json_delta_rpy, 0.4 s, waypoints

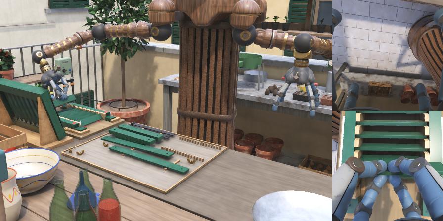R 371 -751 126, 11 59 -80, 56 -70 -44, 11, tips 0 -15 178, 15 -1 177, -2 16 178, -16 2 178. L 395 548 245, 0 0 -100, 63 -77 0, 195, tips 0 110 179, 110 0 179, 0 -110 179, -110 0 179. Base. Camera 2086 582 728, -89 -35 -31, -37 93 1

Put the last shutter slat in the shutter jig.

{"right": {"position": {"x": -27.5, "y": -78.7, "z": -15.4}, "rotation": {"roll": 2.5, "pitch": 0.2, "yaw": 0.3}, "grip": 0.00, "thumb": {"thumb_x": -1.0, "thumb_y": 7.8, "thumb_z": -3.8}, "index": {"index_x": -8.1, "index_y": 7.2, "index_z": -4.1}, "middle": {"middle_x": 7.2, "middle_y": -11.0, "middle_z": -6.0}, "ring": {"ring_x": 9.8, "ring_y": -9.0, "ring_z": -5.8}}, "left": {"position": {"x": 0.1, "y": -0.3, "z": 0.1}, "rotation": {"roll": -0.1, "pitch": 0.0, "yaw": 0.0}}, "base": {"forward": 0.1, "left": 0.0, "turn_left": 0.0}}
